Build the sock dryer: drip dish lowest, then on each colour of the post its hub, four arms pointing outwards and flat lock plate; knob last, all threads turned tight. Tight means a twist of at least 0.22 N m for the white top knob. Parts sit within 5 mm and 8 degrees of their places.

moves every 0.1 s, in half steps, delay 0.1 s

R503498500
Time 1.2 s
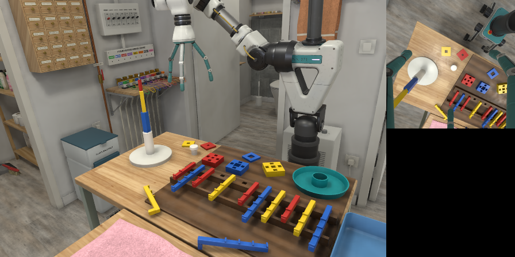C522 R485552496500600500577500436175t500404700i583548700m417548700e508474582

B504504502
B513512506
B524522511
B528526513
B523522511
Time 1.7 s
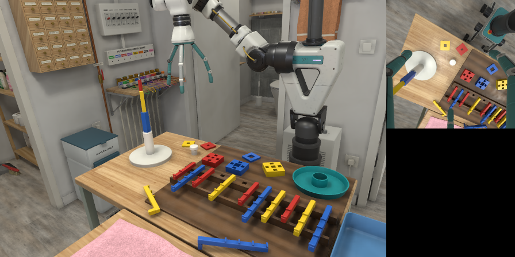C522 R485553485501600499578499438175t500404700i583548700m417548700e507474573

B512511506
hold
hold
hold
hold
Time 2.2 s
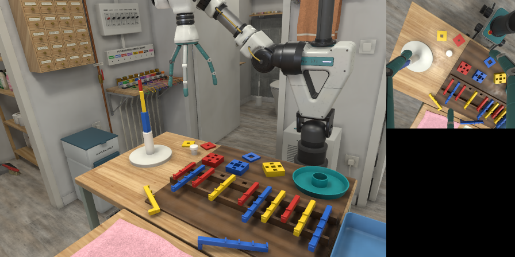C522 R487552477500600500579500439175t500404700i583548700m417548700e506474564

hold
hold
hold
hold
hold
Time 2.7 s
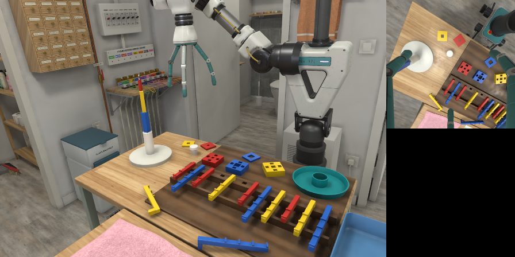C522 R487552476500600500579500439175t500404700i583548700m417548700e506474563

hold
hold
hold
R502498504
R498498509498500499500
R495498516
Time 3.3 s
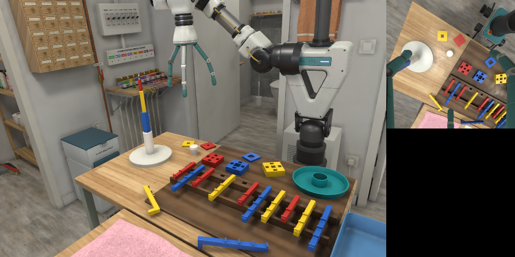C522 R486552476500600500579500439175t500404700i583548700m417548700e506474564

R489498524496502499500
R485500532494502498500e498524542
R483502538492502497500e498532552
R482506542491502495500e497538556
R481510546489502494500e493548561
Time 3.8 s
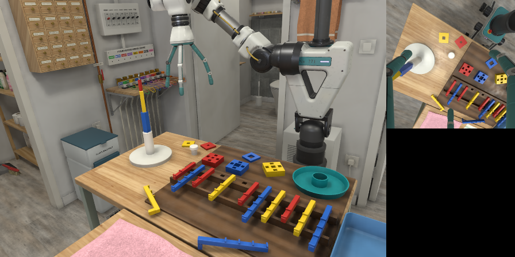C522 R484553481502600496579496438175t500404700i583548700m417548700e506478570

R483516548489500494500e492556565
R485522549488498493500e491566567
R487528546486496492500e488576564
R492534539486492489500
R498542534484490488500
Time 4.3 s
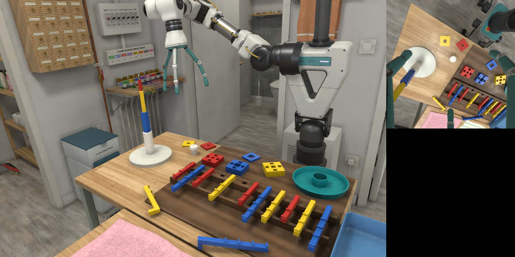C522 R480557491507599487578487439175t500404700i583548700m417548700e505489584

R504548524484486488500
R510554513483484489500e476606540
R518556499483478489500e471612528
R525558484481474488500e465620516
R533558470483470489500e462616500
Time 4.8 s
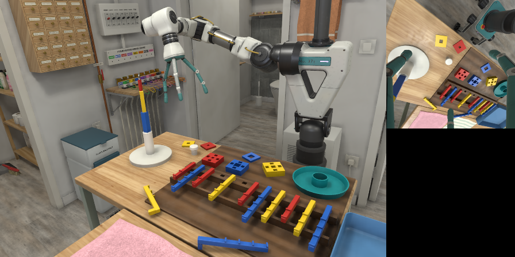C522 R481569494519595475583471452175t500404700i583548700m417548700e499515595

R542556457483466489500e458612485
R549552444483460492500e453606466
R556544435484456495500e453594453
R564538425484454498500e452586442
R569532419484452500500e452572429
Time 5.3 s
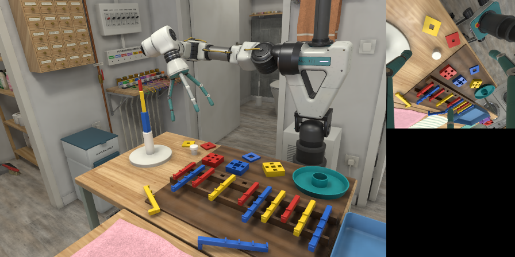C522 R491580484533590471590461481175t500404700i583548700m417548700e489538587

R574524416486448504500e451558416
R575516417488446509500e453538407
R579510419489444511500e457524403
R579506425490444515500e461510401
R577502431491446518500e466498397
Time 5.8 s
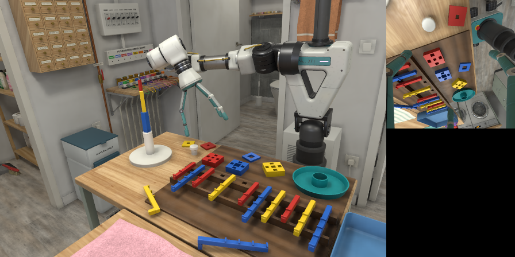C522 R505585468540589476592463517175t500404700i583548700m417548700e480547570

R574500438494446521500e470484395
R569496445496448522500e476474397
R563496453499450524500e481462404
R555494459497454526500e489454410
R547494466499456527500e494448417
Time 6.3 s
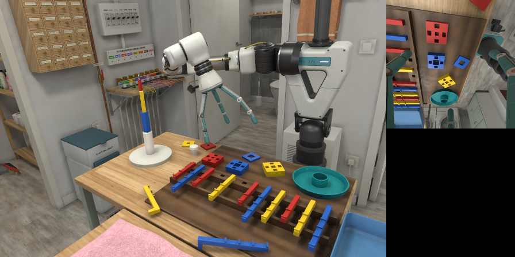C522 R521586455532594489580479556175t500404700i583548700m417548700e473542542

R542494472500460526500e498446428
R536494477502464527500e502444433
R528494481503468525500e504448442
R522494484503472525500e507450449
R517494488503476522500e508452461
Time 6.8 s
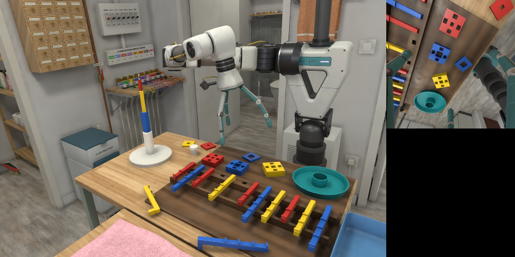C522 R527585450515599496564493577175t500404700i583548700m417548700e474530526

R515494491502478520500e509460466
R509494495502482517500e509464476
R507496495502486514500e508472481
R505496497501490511500
hold
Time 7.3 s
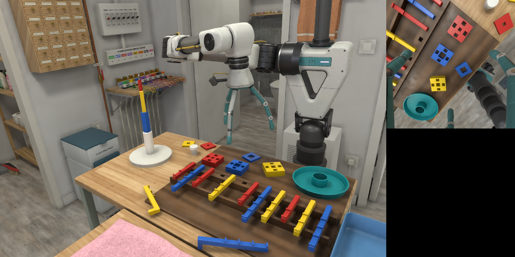C522 R528585448502600500553499585175t500404700i583548700m417548700e476521519

hold
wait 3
R506496499
R507496501
hold
hold
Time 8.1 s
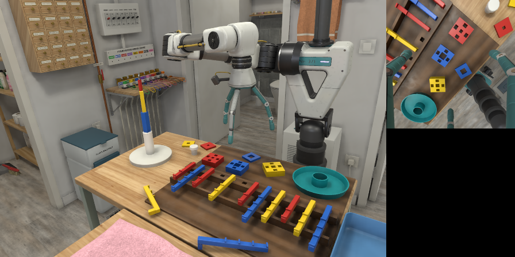C522 R529585448500600500551500586175t500404700i583548700m417548700e476521519

hold
R504498498
R515502491503500500500t500506500i495497500m505497500
R529508479507502498500t500512500i490494500m510494500
R554520461509504495500t500512500i490494500m510494500
R574528444513506493500t500511500i491495500m509495500
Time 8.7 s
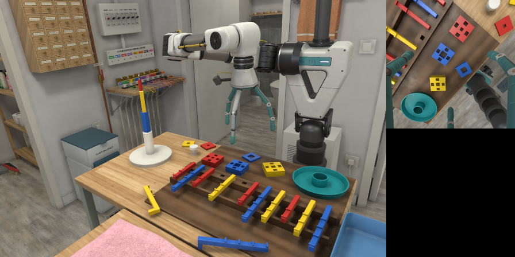C522 R531585446501600502552498586161t500413700i575543700m425543700e477521512

R593536430516508490500t500511500i490495500m510495500e535514380
R605542422520510488500t500511500i490495500m510495500e546518371
R610544416521512486500t500511500i491495500m509495500e555528368
R612546415520512485500t500511500i491494500m509494500e560538375
R612546415520512485500t500511500i491494500m509494500e567542382
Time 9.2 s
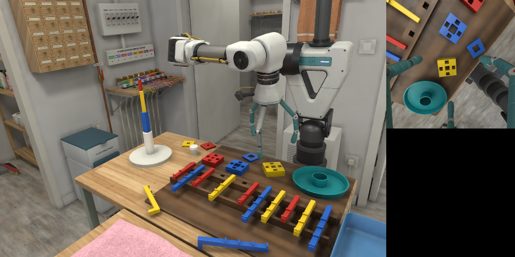C522 R552594432510598516557482580128t500431700i561536700m439536700e488525484

R610546418518510484500t500511500i490494500m510494500
R602542425517510485500t500511500i490494500m510494500
R590538434514508488500t500511500i490494500m510494500
R570528450510508490500t500511500i490494500m510494500
R550518466506506492500t500512500i490494500m510494500
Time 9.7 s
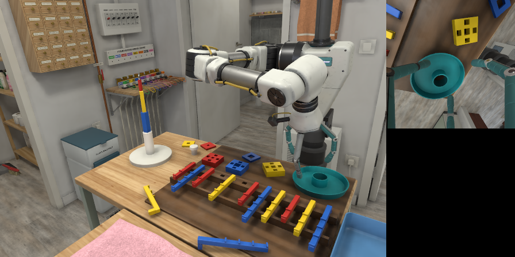C522 R574603416522594528559465572091t500449700i546526700m454526700e503534463

R528508481t500512500i490494500m510494500
Rt500511500i489494500m511494500
Rt500505499i493496499m507496499
Rt500517496i478488495m522488495
Rt500502500i498499500m502499500
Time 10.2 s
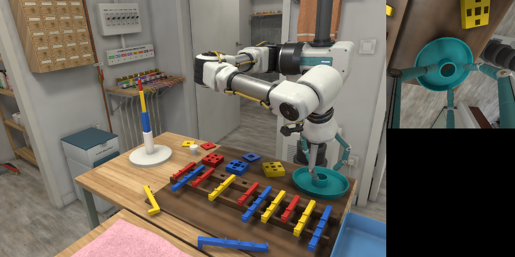C522 R579605412525592529560462570060t500464700i532518700m468518700e506536461

Rt500504501i503502501m497502501
hold
hold
hold
hold
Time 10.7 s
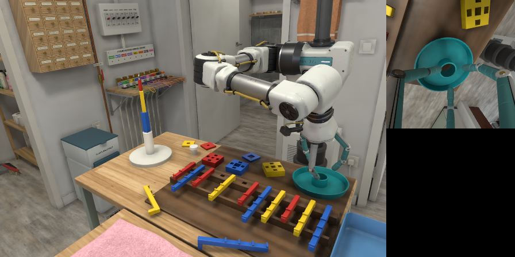C522 R579605413525592529560462571053t500471699i530517699m470517699e505536461

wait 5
R503516500
R503532500
R503544500
R503542500
R503528500
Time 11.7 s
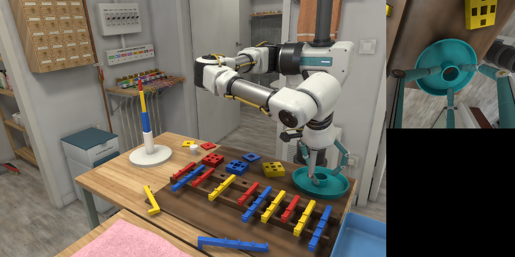C522 R579611412525592529560462571053t500471699i530518699m470518699e506539461

R503514500499500502500
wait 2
Rt500498500
R502500501t500498501
Rt500497501
R500502503t500497501
Rt500496501
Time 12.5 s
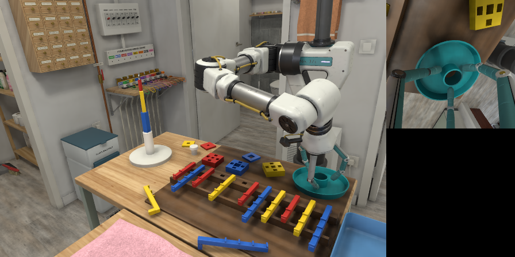C522 R579613412524593529560462571053t500472700i530518699m470518699e506540461

hold
R502502501t500495501
Rt500494501
hold
Rt500505500i496498500m504498500
Rt500505500
Rt500505500i496498500m504498500
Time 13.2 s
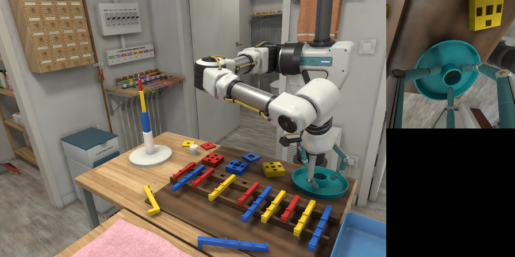C522 R579613412524593528560463571052t500471700i530517699m470517699e505540461

Rt500505500i496497500m504497500
Rt500505500i496497500m504497500
Rt500501500i496497500m504498500
Rt500504498i494497498m506497498
Rt500511496i485491495m515491495
Rt500519494i476487492m524486492
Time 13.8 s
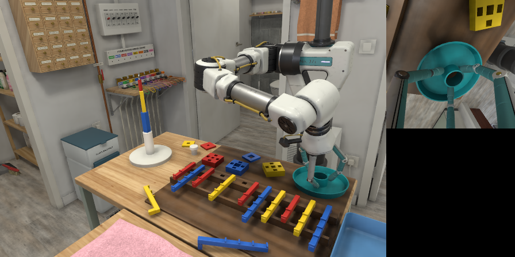C522 R579613412524593529560462571039t500479699i525514699m475514699e505540461

Rt500519494i476486492m525486492
Ri476487492
hold
Rt500517495m525486491
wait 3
Rt500516495i475488492
R503496500
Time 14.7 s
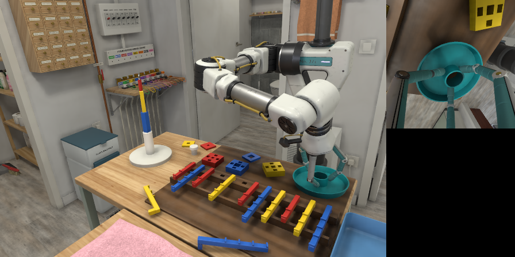C522 R579613412524593529560462571037t500481698i524514699m476514699e505540461

hold
hold
R503494500
R503486500e504490501
R503472500e508478503
R504458501e511466506
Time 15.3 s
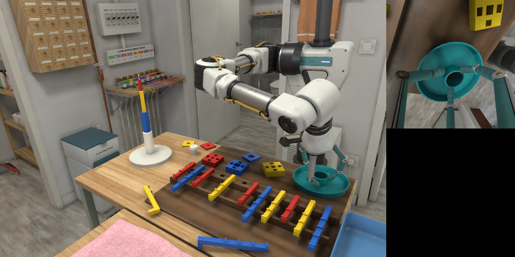C522 R579612412524593529560462571037t500481698i524514699m476514699e506540461

R503446502e511456509
R503438502e511448509
R502426501e511440509
R503428500i475489491e511440506
R503434500e509444505
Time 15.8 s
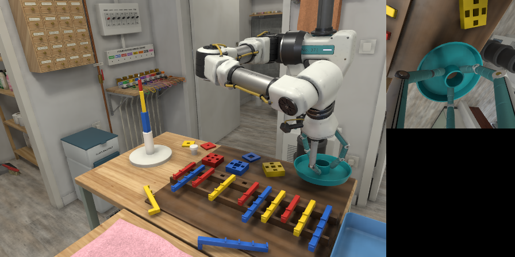C522 R579599412524593529560462571037t500481698i524514699m476514699e508527463

R503450500e509454505
R503448500e508454503
R503452500e508456503
R503446500e508452503
R502446501i475488492m526488491e505452504
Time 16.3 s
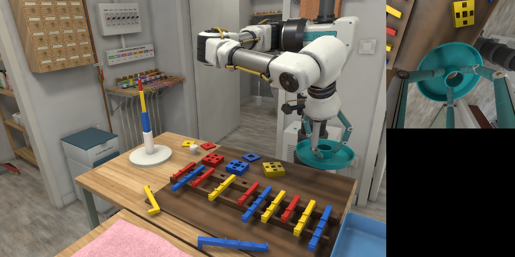C522 R579588412524593529560462571037t500481698i523514699m475514699e510516464

R502448501e505454504
R503448502e506452502
R503446500e505450504
R503442500e504448501
R503444500e504450501
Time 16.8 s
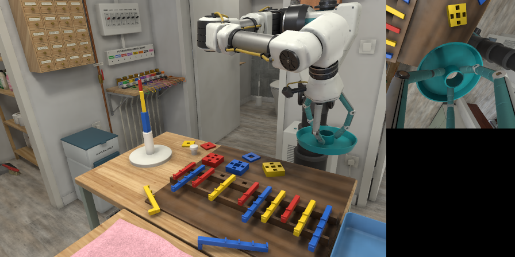C522 R579578412524593529560462571037t500481698i523514699m475514699e510507465

R503446502e504452501
R504452501e503454502
R504460501e503462500
R503472500
hold
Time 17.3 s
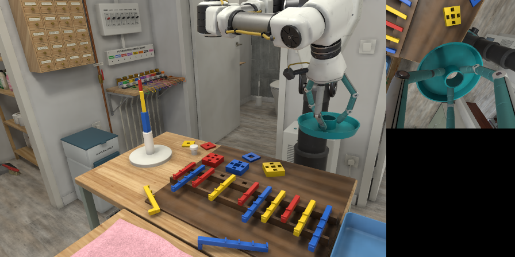C522 R579567412524593529560462571037t500481698i523514699m475514699e511497465

hold
Rt500515496i475489492m527488491
hold
hold
R488490509500506500500
R470482519500514500500
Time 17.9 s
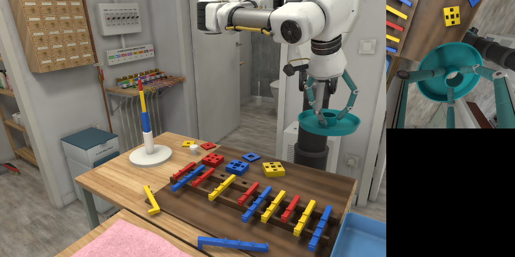C522 R579565412524593529560462571037t500481699i523514699m476514699e510496465

R437468535500528500500
R412458550500540500500
R388448562502550501500
R377442569502554501500
R373440571502556501500
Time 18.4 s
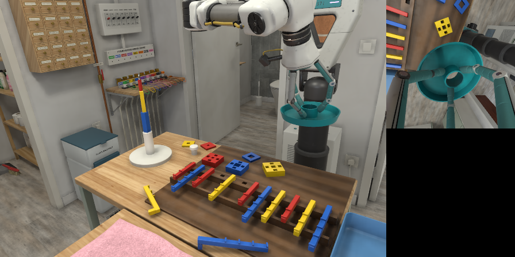C522 R562558421531593522576463553037t500481699i523514699m476514699e493492485

R373438571500558500500
R373440571500558500500
R375438572503558500500
R375438572503558500500
R375438572503558500500m527489491
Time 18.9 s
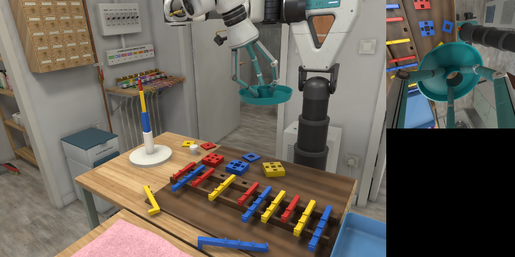C522 R534546435537593506591462517037t500481699i523514699m476514699e479487517

R375440572502558501500e482482643
R375438572502558501500e492480633
R375442572502558501500
R372446572502558501500
R371454574502560501500
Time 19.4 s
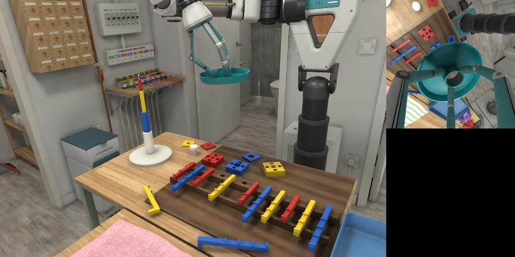C522 R509535448537593492591462480037t500481698i524514699m476515699e477484540

R369460573502560501500i474490492
R369468576502560501500
R368474574502558501500
R369482576502558501500
R368488574500558503500
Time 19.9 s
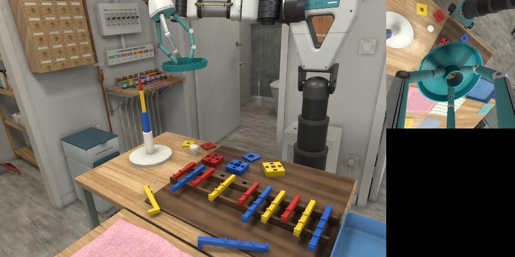C522 R477527464529593477571463440037t500481698i524515699m476515699e480485564

R371492574500558503500e518502558
R372496572500558503500
R389498563500550500500
R409504551502542501500t499514496i473490491
R443520534502526501500
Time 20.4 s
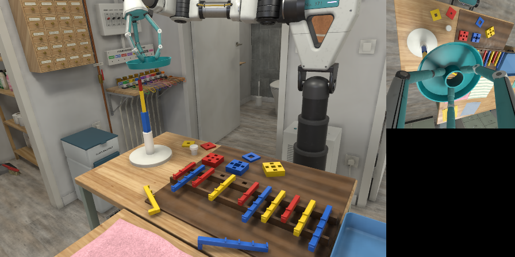C522 R449526478517593467541463417037t500481698i524515699m476515699e483486573

R470538519500516503500
R491556508
R500568503
R503578500
R504588498
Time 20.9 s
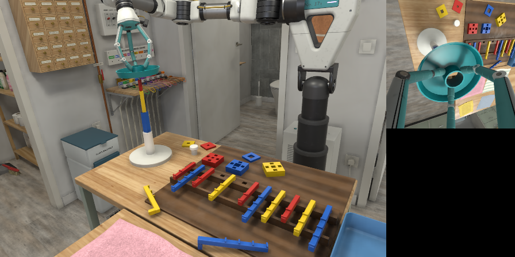C522 R442535482513593466533463413037t500481698i524515699m476515699e484488576

R504594501
R504598501
R504598501
R504594501
R504580501
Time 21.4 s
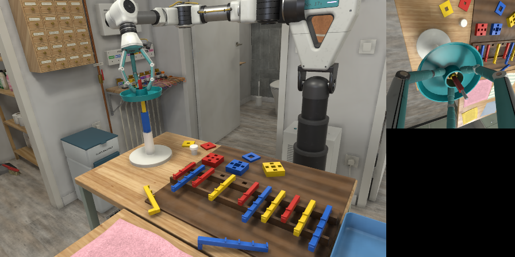C522 R442555481513593466533463413037t500481698i524515699m476515699e485492579

R504560501
R504532501
R503512500
hold
Rt499513496m528488490
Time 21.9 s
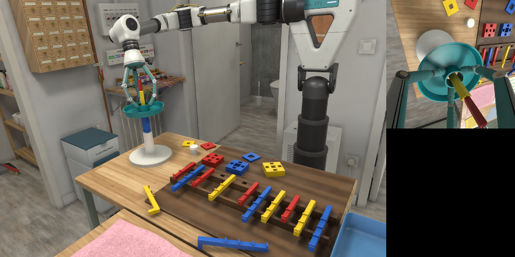C522 R442568481513593466533463413037t500481698i523515699m476515699e485494579

hold
hold
hold
R506494499
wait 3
R504514501
R506532499502500501500
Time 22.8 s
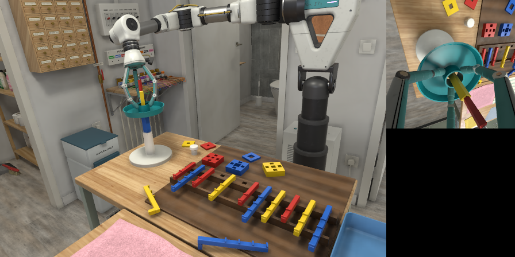C522 R442568481513593466533463413037t500481698i524515699m476515699e485494579

R506552499
R504560498503500502500
R503566500e493508487
R504564501
R504552501500500500500t499512497
